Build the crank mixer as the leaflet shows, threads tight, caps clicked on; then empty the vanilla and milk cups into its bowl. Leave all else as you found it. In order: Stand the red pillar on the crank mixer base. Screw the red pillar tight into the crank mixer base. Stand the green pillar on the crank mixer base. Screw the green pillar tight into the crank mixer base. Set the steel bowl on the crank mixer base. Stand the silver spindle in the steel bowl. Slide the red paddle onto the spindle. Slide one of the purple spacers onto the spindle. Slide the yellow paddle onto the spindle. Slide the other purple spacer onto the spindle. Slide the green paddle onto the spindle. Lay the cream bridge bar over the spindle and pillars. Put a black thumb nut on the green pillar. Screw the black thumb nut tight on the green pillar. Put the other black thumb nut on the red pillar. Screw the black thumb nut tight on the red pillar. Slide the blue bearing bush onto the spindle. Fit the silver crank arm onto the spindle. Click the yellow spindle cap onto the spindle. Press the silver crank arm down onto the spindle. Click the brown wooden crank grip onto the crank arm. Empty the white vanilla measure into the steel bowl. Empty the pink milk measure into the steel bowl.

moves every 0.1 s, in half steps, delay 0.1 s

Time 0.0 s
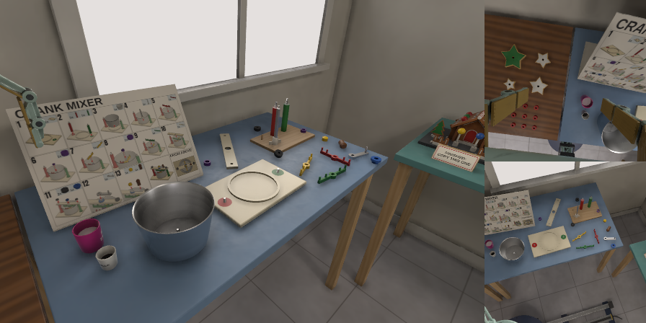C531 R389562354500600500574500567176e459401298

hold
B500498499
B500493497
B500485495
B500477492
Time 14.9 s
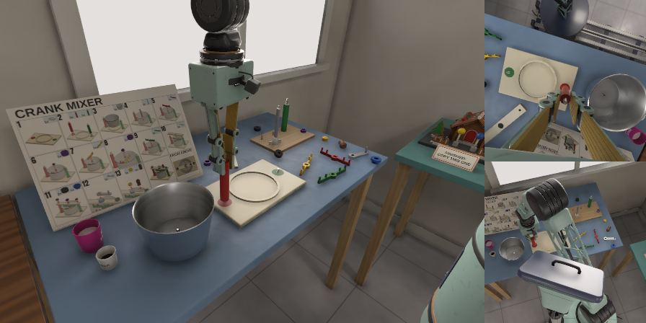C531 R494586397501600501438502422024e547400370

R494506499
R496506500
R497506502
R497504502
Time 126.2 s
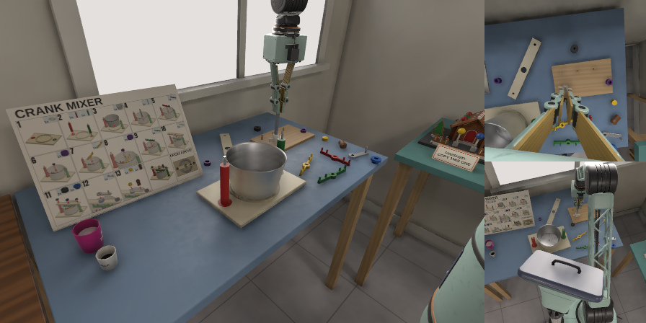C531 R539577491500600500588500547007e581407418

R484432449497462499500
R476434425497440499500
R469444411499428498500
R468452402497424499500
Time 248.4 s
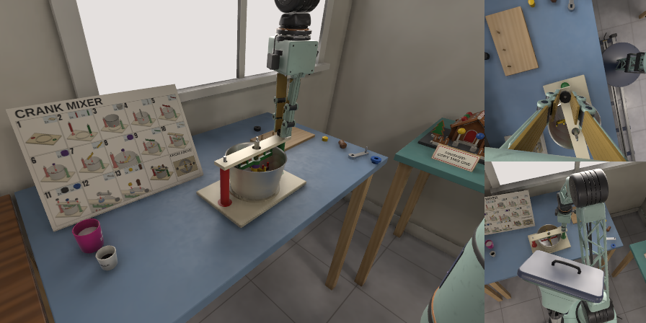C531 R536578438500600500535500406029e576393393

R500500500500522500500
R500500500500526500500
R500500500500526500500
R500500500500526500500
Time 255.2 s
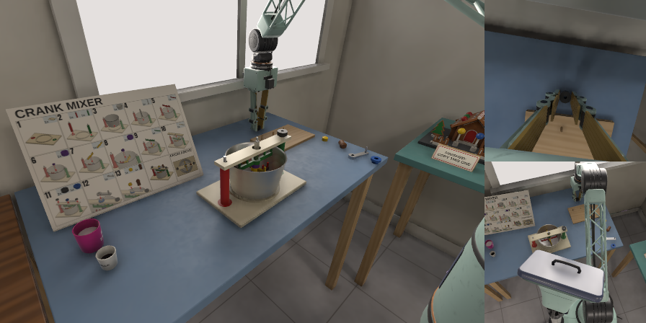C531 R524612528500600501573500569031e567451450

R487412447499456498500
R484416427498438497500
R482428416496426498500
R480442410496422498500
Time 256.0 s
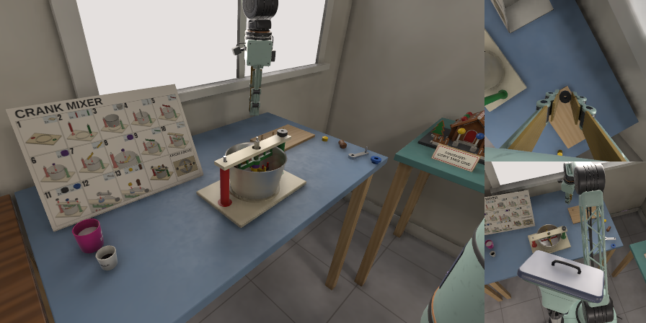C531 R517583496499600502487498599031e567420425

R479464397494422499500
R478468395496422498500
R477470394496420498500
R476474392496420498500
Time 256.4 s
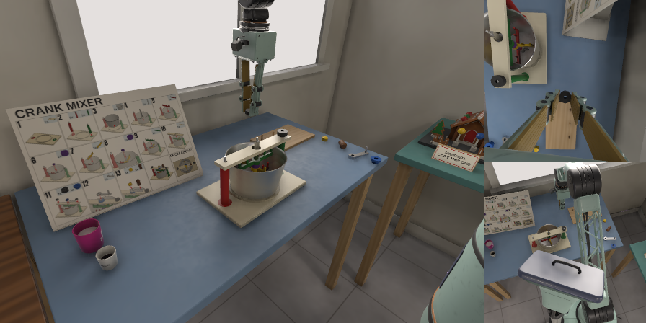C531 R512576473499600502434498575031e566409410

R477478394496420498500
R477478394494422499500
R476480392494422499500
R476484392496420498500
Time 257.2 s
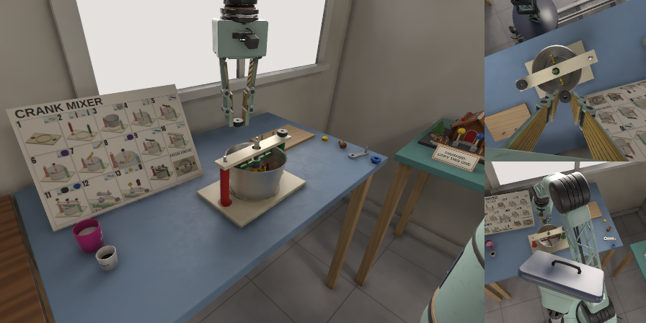C531 R501568425500600502408501461031e563393378

R476498392496424500500
R477508398494438499500
R480514410494456499500
R485522436496476500500
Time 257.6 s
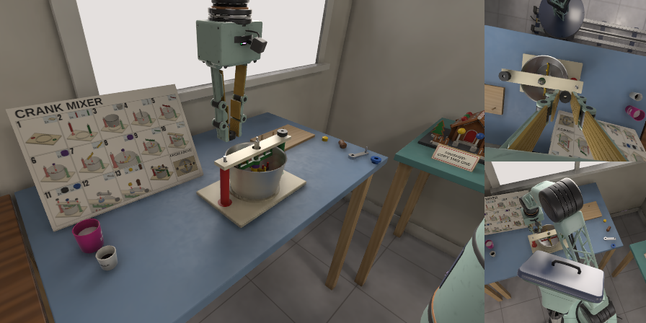C531 R497568405500600502432502426031e561391369

R491526463496490500500
R495522484
R498514497
R501508502
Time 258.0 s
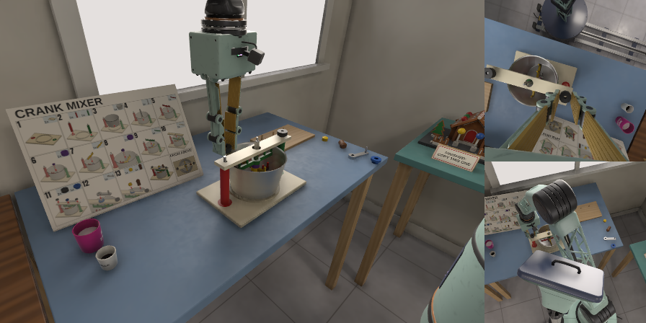C531 R495572398500600500438500421031e557392366

hold
hold
hold
R499502498
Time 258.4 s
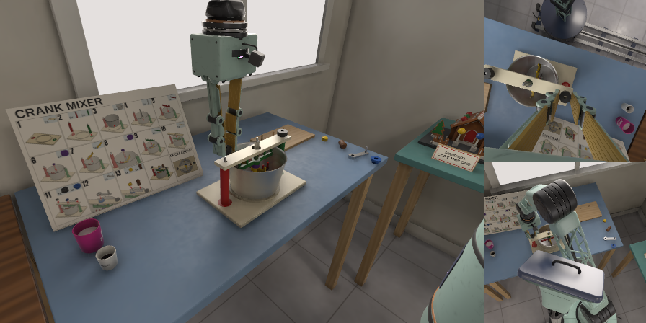C531 R495573398500600500438500421031e556393367

R497506499
R496510500
R497510502
R498510501
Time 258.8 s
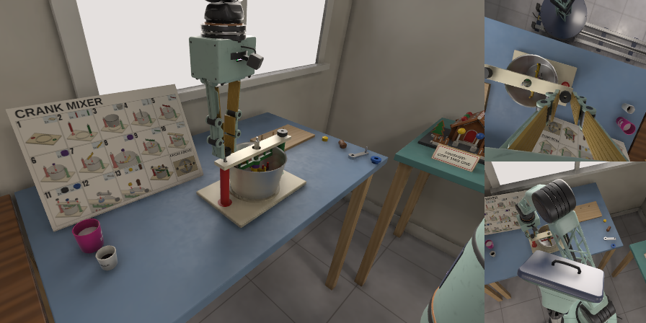C531 R495575398500600500438500422031e555394367

R500510500
R500510500
R500498500
hold
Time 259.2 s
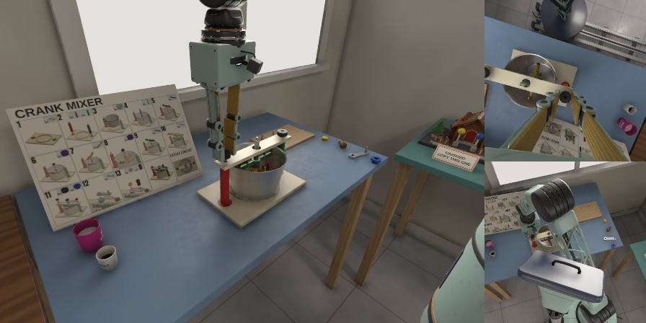C531 R495576398500600500438500421031e554394368

hold
hold
hold
hold
hold
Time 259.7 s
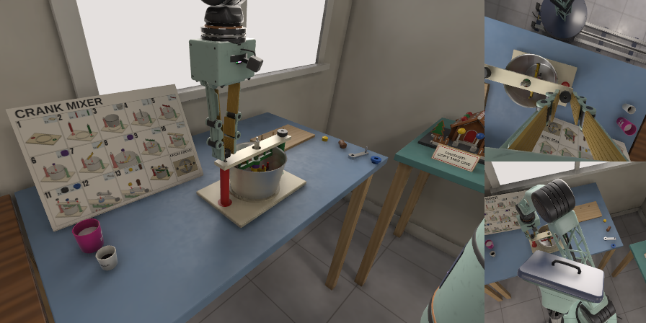C531 R495576398500600500438500422031e554394368

R500502500
R500506500
R500506500
R500506500
R500506500
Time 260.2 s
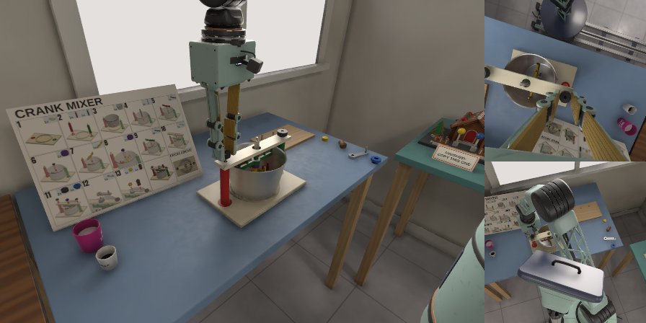C531 R495576398500600500438500422031e554395368

R500506500
R500506500
R500504500
R500506500
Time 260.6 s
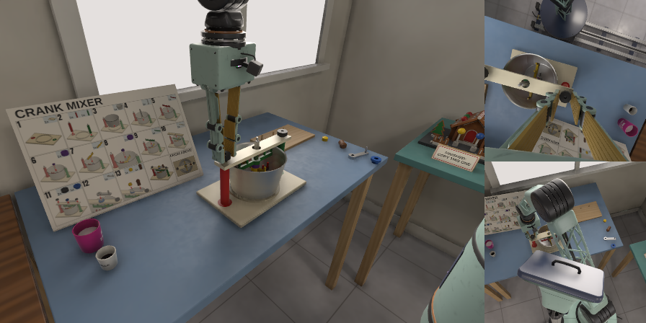C531 R495578398500600500438500422031e553395368

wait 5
R502506499
R499506498
R497506499
hold
R498506501
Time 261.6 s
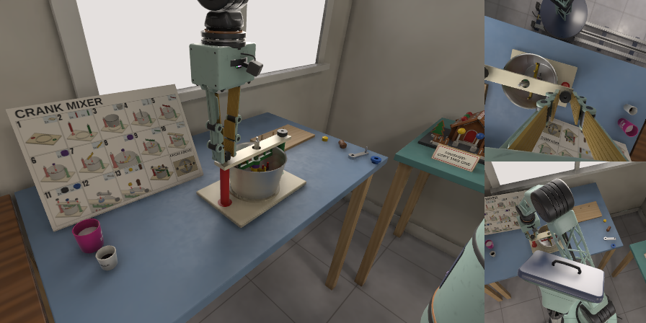C531 R495578398500600500438500422031e553395368

R498506504
hold
R499506503
R501504502
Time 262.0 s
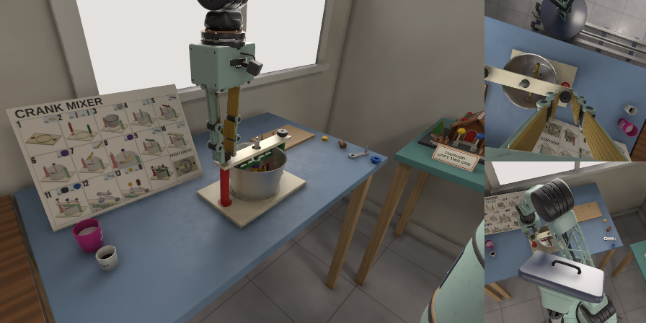C531 R495578398500600499438500422031e553395368

R502506503
hold
R503506501
hold
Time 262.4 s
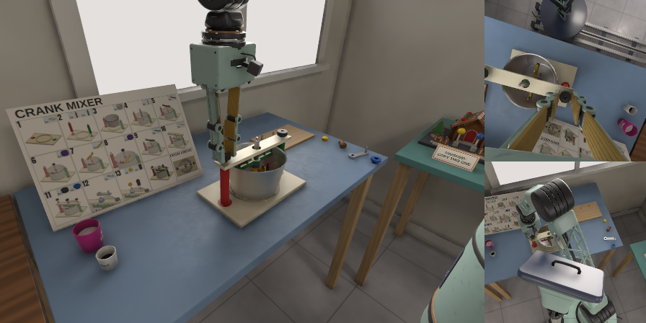C531 R495578398500600499438500422031e553395368

R503506498
hold
R502506496
hold
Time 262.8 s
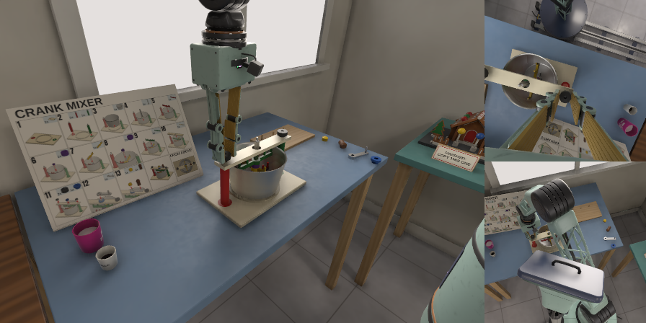C531 R495578398500600500438500422031e553395368

R501506497
R500506496
hold
R498506497
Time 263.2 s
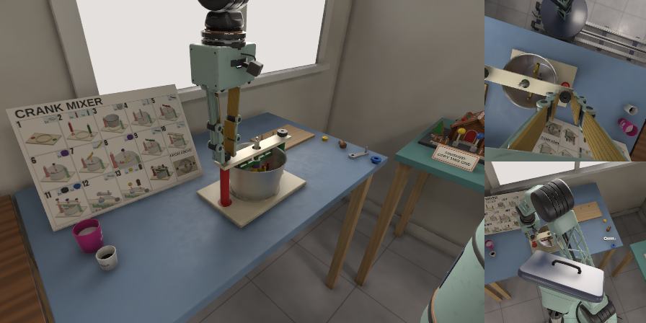C531 R495578398500600500438500422031e553395368

R496506498
R494506499
hold
R493506500
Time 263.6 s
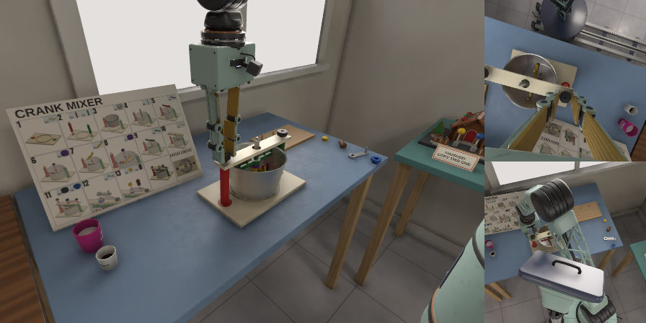C531 R495578398501600500438500422031e553395368

R494506502
R495506503
R499506503
R502506503
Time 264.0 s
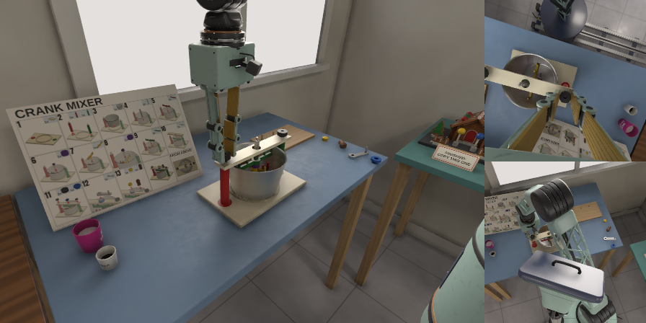C531 R495578398501600500438500422031e553395368

R504504502
R506506501
R504506500
R503506498
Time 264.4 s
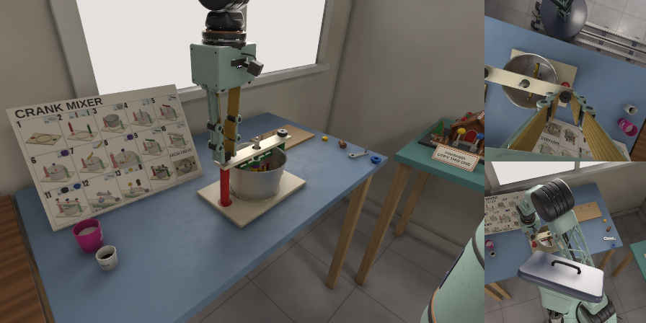C531 R495578398500600500438500422031e553395368

hold
R503506501500502500500
R507506503
hold
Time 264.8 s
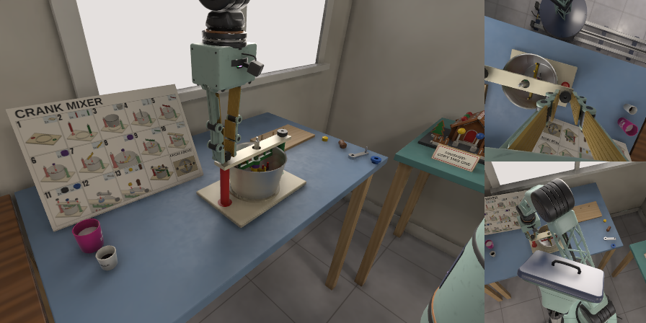C531 R495578398499600500437500422031e554395368

R508506502
R509506503
R500500500500500500500
hold
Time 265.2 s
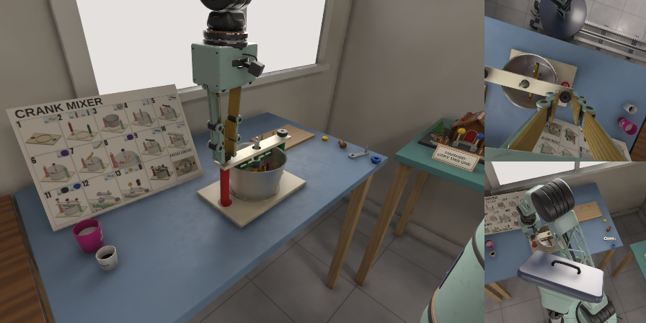C531 R495578398499600500437499422031e554395368

hold
hold
hold
R501500502500534500500
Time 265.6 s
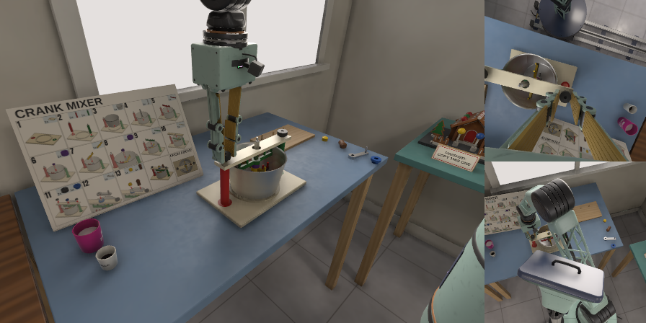C531 R495578398499600500437499422031e554395368

R501500502500568500500
R501500502500582500500
R501500502498580501500
R501500502498582501500
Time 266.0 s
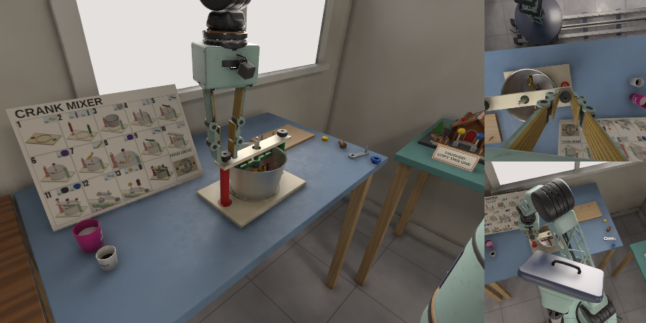C531 R495578398499600500409499459031e554395368

R500500500498582501500
R500500500498582501500
R500500500498582501500
R500500500498582501500
